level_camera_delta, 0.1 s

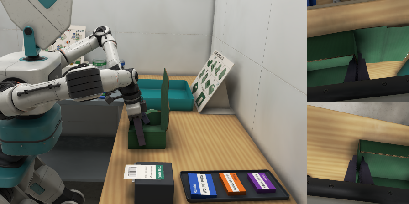R -29 529 1050, 21 98 2, -4 -1 100, 9. L -16 536 1271, 51 86 3, -4 -1 100, 3. Camera 564, 1 33 94, 100 -3 0

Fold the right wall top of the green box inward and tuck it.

R501500500499500500491 L500503500502500501526
